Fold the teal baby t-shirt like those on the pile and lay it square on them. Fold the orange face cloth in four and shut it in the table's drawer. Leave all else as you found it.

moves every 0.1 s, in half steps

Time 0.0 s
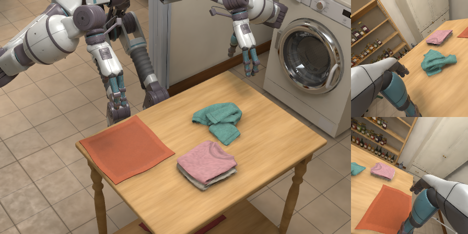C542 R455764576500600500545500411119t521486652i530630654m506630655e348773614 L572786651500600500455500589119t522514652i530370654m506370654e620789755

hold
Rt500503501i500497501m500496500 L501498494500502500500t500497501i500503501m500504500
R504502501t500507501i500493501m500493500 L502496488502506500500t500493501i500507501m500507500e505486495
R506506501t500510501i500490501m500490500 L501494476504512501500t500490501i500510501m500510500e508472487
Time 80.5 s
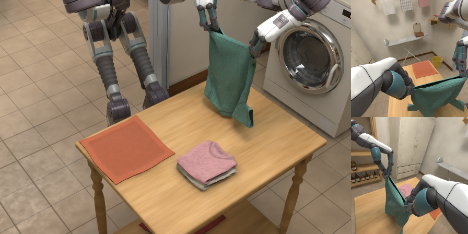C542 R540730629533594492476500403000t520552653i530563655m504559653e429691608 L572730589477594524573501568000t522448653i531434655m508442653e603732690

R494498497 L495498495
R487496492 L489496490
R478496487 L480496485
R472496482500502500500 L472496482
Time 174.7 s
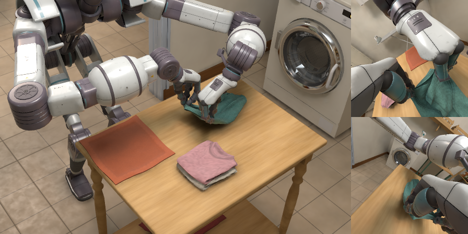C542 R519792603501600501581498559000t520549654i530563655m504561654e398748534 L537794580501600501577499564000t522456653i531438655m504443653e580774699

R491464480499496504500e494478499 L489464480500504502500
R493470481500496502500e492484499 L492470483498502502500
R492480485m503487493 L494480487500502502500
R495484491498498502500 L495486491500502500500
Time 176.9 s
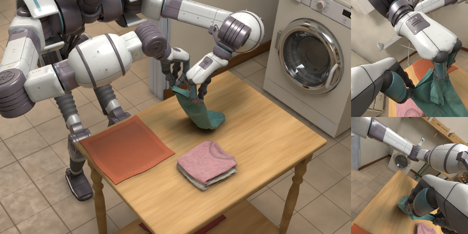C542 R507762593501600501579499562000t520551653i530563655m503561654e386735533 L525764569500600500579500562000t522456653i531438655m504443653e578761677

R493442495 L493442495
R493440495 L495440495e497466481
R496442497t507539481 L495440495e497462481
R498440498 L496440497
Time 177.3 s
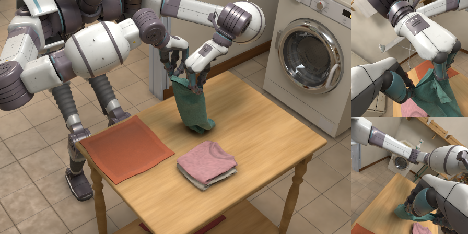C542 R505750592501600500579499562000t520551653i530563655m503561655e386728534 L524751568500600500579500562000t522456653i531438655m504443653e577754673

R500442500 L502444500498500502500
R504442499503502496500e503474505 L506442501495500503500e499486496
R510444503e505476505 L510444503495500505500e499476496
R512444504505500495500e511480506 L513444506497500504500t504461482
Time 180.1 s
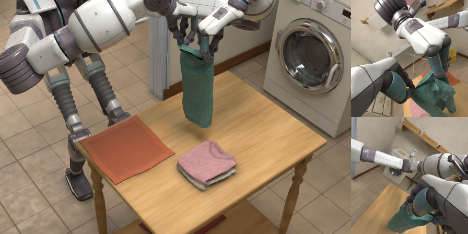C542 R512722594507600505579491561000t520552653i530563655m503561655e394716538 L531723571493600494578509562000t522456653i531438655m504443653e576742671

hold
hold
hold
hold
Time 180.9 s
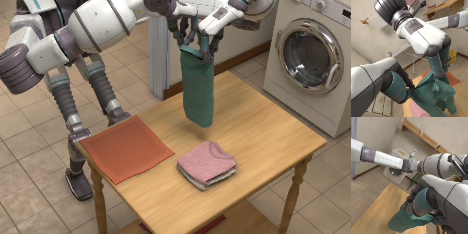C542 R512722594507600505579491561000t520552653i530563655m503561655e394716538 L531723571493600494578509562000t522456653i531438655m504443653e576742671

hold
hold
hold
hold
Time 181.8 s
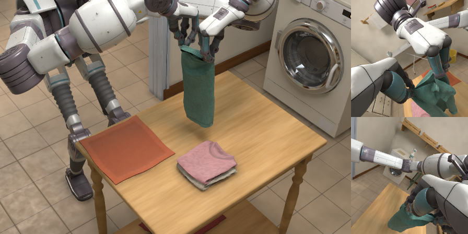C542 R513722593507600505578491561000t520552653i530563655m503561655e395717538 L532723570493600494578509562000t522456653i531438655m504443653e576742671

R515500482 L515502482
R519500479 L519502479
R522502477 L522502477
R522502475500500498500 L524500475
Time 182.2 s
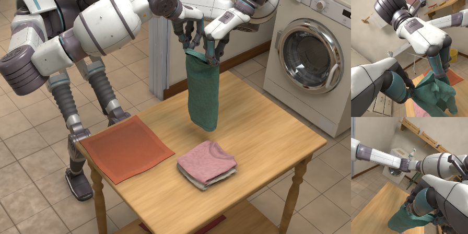C542 R517722589507600506578491561000t519552653i530563655m503561655e397718538 L536723565493600494578509561000t522456653i531438655m504443653e575742668

R522502473e512502502 L524502473
R522500473e512496504 L522502473
R522500475 L522502473
R522502475 L522500475e492492485
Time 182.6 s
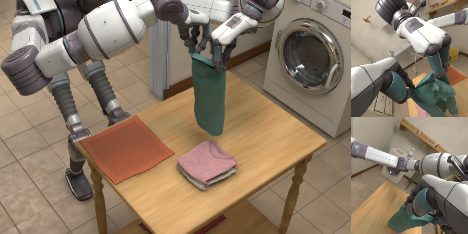C542 R522722583508600506578490561000t519552653i530563655m503561655e400718539 L540724560493600494578509561000t522456653i531438655m504443653e573741663

R524502473 L522500475e492488485
R522502473 L522500475500500502500e492490485
R522502475 L522504473
R524500473 L524502473498500500500
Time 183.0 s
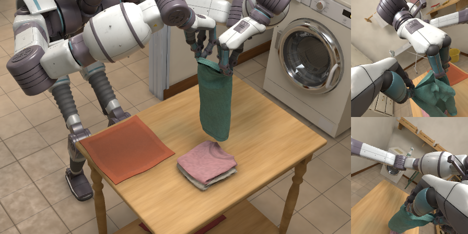C542 R527722577508600506578490561000t519552653i530563655m503561655e404719539 L545724554492600494578510561000t522456653i531438655m504443653e571739660

R524500473 L522502473
R522500475 L522500475
R522500475 L522500473
R522502475500500498500 L522502473
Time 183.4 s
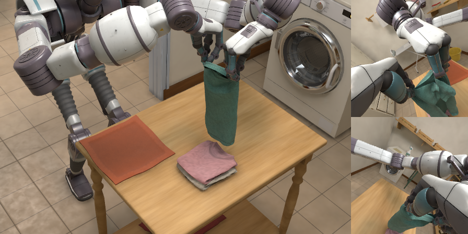C542 R531722572508600506578490561000t519552653i530563655m503561655e408719540 L550724548492599494578510561000t522456653i531438655m504443653e569737655

R522502475 L522502475
R520502477e513494506 L520500477
R517500480500500500500 L517500480e490488486
R512500488 L512500488e493488491
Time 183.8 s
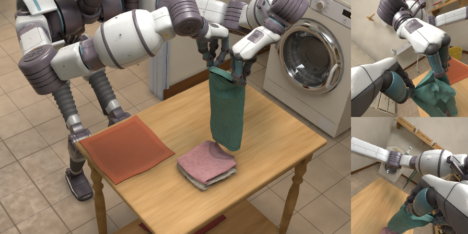C542 R535723567508599507578489561000t519552653i530563655m503561655e412719541 L554724544492599494578510561000t522456653i531438655m504443653e566735651

R507496493 L507498493e497488495
R503502494 L503502496
hold
L500500498
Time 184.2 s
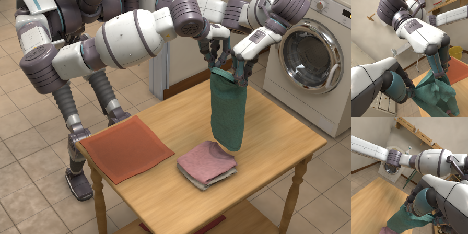C542 R536723566508599507578489561000t519552653i530563655m503561655e412719542 L554724543492600494578510561000t522456653i531438655m504443653e566734650

hold
R500498502
hold
L500500500500500502500
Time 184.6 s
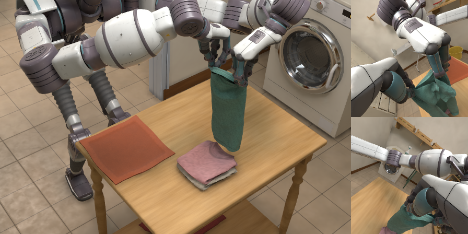C542 R536723566509599506578489561000t519552653i530563655m503561655e412719542 L554724543492600494578510561000t522456653i531438655m504443653e566734650

R500498502
hold
hold
R500500500
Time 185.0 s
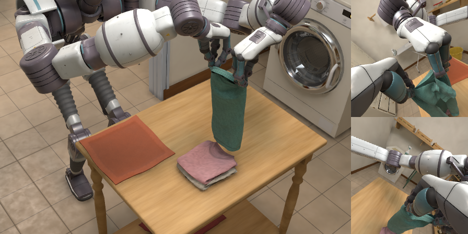C542 R536722567509599506578489561000t519552653i530563655m503561655e412718542 L554724543492599494578511561000t522456653i531438655m504443653e566734650

hold
hold
hold
hold
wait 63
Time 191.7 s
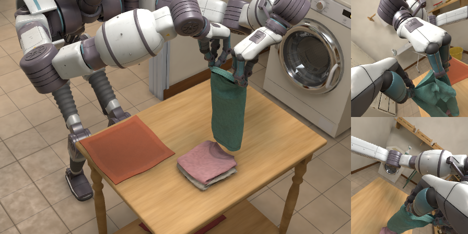C542 R536722566509599506578489561000t519552653i530563655m503561655e412718542 L554724543492599494578511561000t522456653i531438655m504443653e566734650

R500504500 L500502500
R500508498 L500506500
R499514496 L498512498
R497518495 L499516496
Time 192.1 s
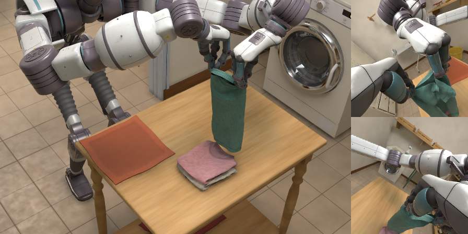C542 R536724566509599506578489561000t519552653i530563655m503561655e412719541 L554726543492599494578511561000t522456653i531438655m504443653e566735650

R495522493 L497520493
R493522491 L493520493500500498500
R489522490500500502500 L489520490
R485520490 L488520488
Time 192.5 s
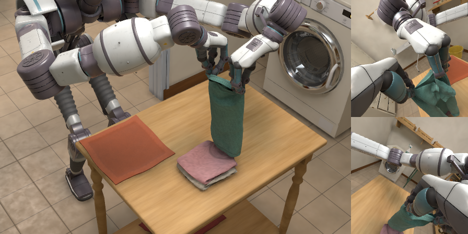C542 R534729564508600506578490561000t519552653i530563655m503561655e410723540 L553730541492600494578510561000t522456653i531438655m504443653e566738650

R484518488 L484520486502500498500
R484518484500500502500 L482518483
R482516483 L480516483
R482516485498498502500 L482516485
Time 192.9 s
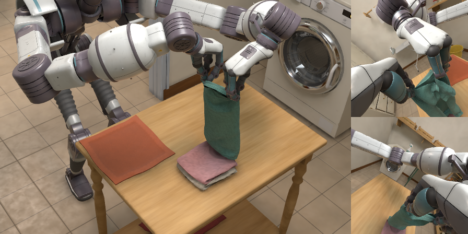C542 R530733561507600506579491561000t519552653i530563655m503561655e407725539 L549734538493600495579508561000t522456653i531438655m504443653e565740648

R482514485 L482514485500500498500
R482512485500500502500 L482512485
R480512485 L480512483
R480514485500500502500 L480514483e495500489
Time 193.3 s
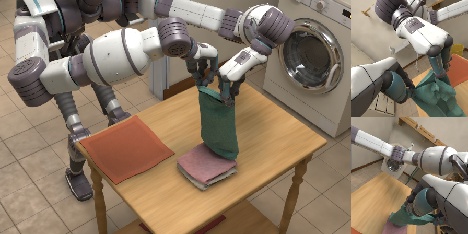C542 R526736558506600505578492562000t519552653i530563655m503561655e403727537 L545737534494600495579508561000t522456653i531438655m504443653e564741646

R482516483498500502500 L482516483502500498500
R482516483e479500495 L484516486
R484514486e480504495 L482514485
R484514486500500502500e484508496 L482516485
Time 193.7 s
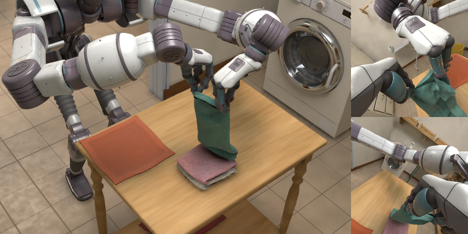C542 R523739555505600504578493562000t519552653i530563655m503561655e399729536 L541740531495600496579506562000t522456653i531438655m504443653e562742644

R484518486e484508496 L482516485500500498500
R484518486 L484520486
R484518486498500502500 L484518486
R484518488 L484520486
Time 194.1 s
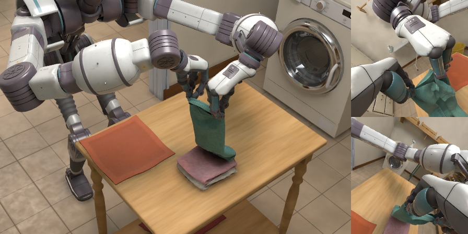C542 R519743551504600503579495562000t519553653i530563655m503561655e396731535 L538744528496600496579505562000t522456653i531438655m504443653e561743642

R484518488 L486518486
R484518486 L486518486502500498500
R484520486 L484520486
R486520486500500502500 L484518486
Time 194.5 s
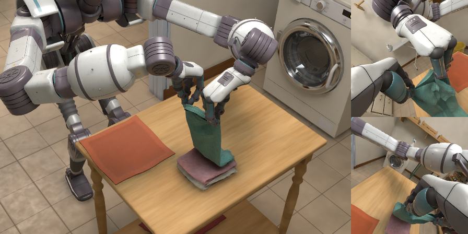C542 R516747549504600503579495562000t519553653i530563655m503561655e392733534 L534748525497600498579504562000t522456653i531438655m504443653e559745639

R486520486 L486520486
R486518488 L486520488
R486520488 L486522488
R485520490 L486520488500500498500
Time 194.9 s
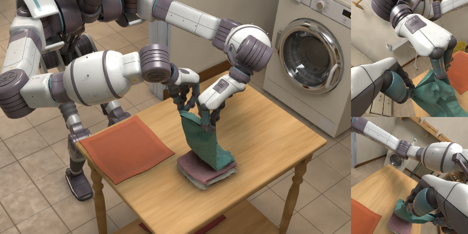C542 R513751546503600503579496562000t519553653i530563655m503561655e389736533 L531753522497600497579504562000t522456653i531438655m504443653e558747638

R487518490498500502500 L488518488
R489514490e490500499 L489514490
R493510493e492500499 L493510493
R495508495e494500499 L495508495
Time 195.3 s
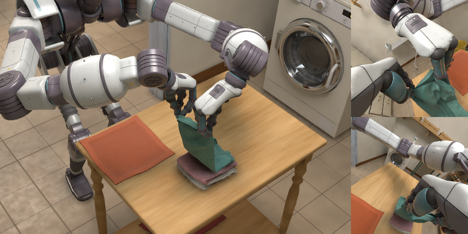C542 R511754544503600502579497562000t519553653i530563655m503561655e387737533 L529755521497600498579503562000t522456653i531438655m504443653e557749636

hold
hold
hold
hold
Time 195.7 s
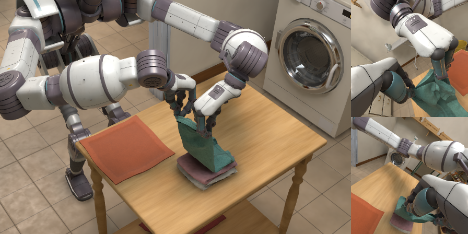C542 R511754544503600502579497562000t519553653i530563655m503561655e386737533 L529756520497600498579504562000t522456653i531438655m504443653e557749636

hold
hold
hold
R500500498
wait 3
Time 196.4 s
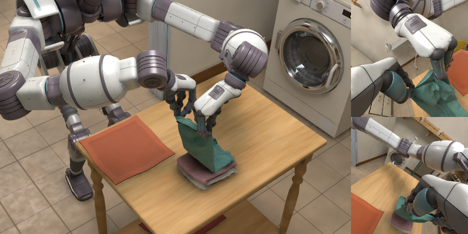C542 R511754544503600502579497562000t519553653i530563655m503561655e386737533 L529756520497600498579504562000t522456653i531438655m504443653e557749636

R496504499 L498502498
R494506497 L495506495502500498500
R491510493 L491510491
R488514488500500502500 L488512488
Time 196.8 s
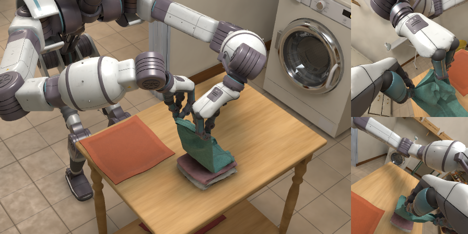C542 R509756543502600502579497561000t519553653i530563655m503561655e385738533 L528757519498600499579502562000t522456653i531438655m504443653e556749635

R484518486 L484518486502500498500
R484520486497500504500 L482522483e492496489
R484522486 L482524483503500496500e490502488
R484524486498498502500 L484522486e490506486
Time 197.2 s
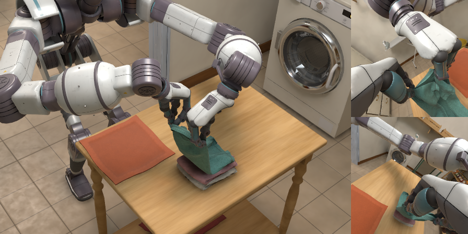C542 R506760539501600501579499562000t519553653i531563655m503561655e383740533 L524762516500600500579500562000t522456653i531438655m504443653e554749632

R484528486 L482526483e490510488
R484530486 L484532484
R486530486 L486530486
R488526488500500502500 L490526488
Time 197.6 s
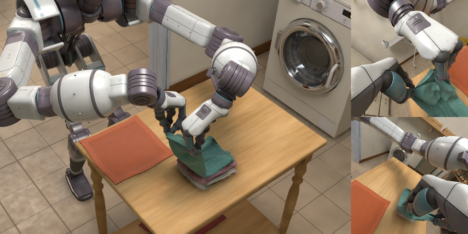C542 R503767536500600500578499562000t519553653i531563655m503561655e379743532 L521768513500600500579500562000t522456653i531438655m504443653e552752630

R499514496497500504500 L499514496498500502500
R509504505 L509506505497500504500
R522500517495500505500e518484503 L524500518495500505500
R529500522495500505500 L529500522495500505500
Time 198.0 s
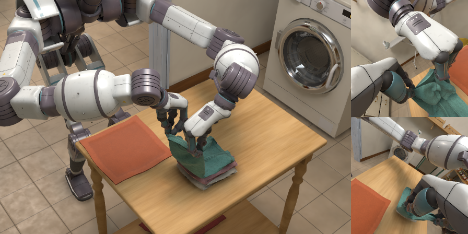C542 R505768538497600498578503562000t519553653i531564655m503561655e381743532 L523769514497600498579503562000t522456653i531438655m504443653e553754632

R533498525495500505500 L533500525495500505500
R531502525495500505500 L533500525495500505500
R529502522493500507500 L531502523495500507500
R529502522493500509500 L529504522495500509500
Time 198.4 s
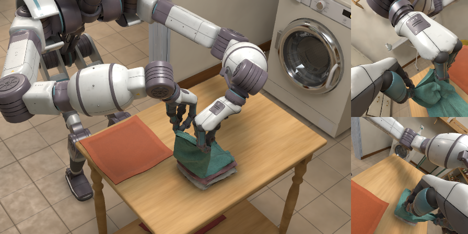C542 R511768543492600494578509562000t519553653i531564655m503561655e389740533 L530769519493600494578509562000t522456653i531438655m504443653e558758638

R529504522493500509500e535476507 L527506522495500509500
R527508520493500509500e535480507 L529510522493500509500e522518529
R525512520493500509500e537488507 L525512520493500509500
R525512520493500507500e539492508 L527510520493500509500
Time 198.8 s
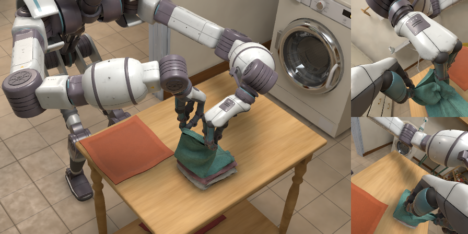C542 R517770547486598489577518561000t519553653i531564655m503561655e397736535 L535771523486598489577517561000t522456653i531438655m504443653e562763645

R525514520493500507500e533486509 L525514520493500509500
R523512520491500509500e535482511 L525514520493500509500
R523514520490500511500 L521516519493500509500
R523516520493500509500 L523518520492500511500
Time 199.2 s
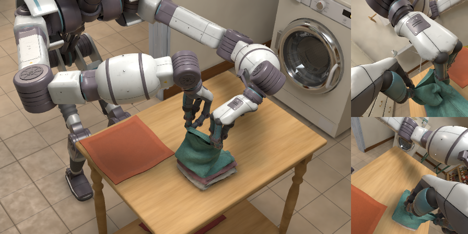C542 R522773551479596484576527560000t519553653i531564655m503561655e405733537 L540774527480597484576526560000t522456653i531438655m504443653e565768652

R524522518493500509500i497472486 L524524518492500511500
R522520515491500509500 L524522516492500511500
R520518515493500509500 L520518515493500507500
R514514514493500507500 L516516514495500507500
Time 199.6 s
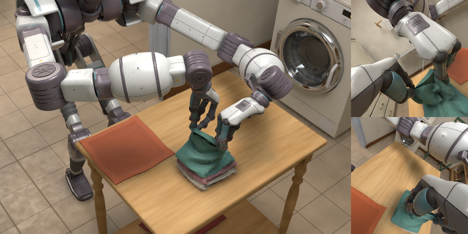C542 R526777554473594479574534558000t520553653i531564655m503561655e413733539 L544778530473594479574534558000t522456653i531438655m504443653e567774657

R511512510495500505500 L511512510497500506500
R507508505495500503500 L507510505497500504500
hold
hold
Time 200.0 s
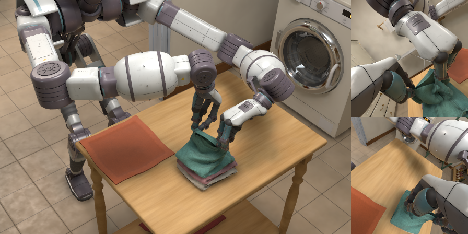C542 R527779555471593477573538557000t520553653i531564655m503561655e417732541 L546780531471593477573537558000t522456653i531438655m504443653e567777659

L500498500
hold
hold
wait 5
R502504502 L502504502
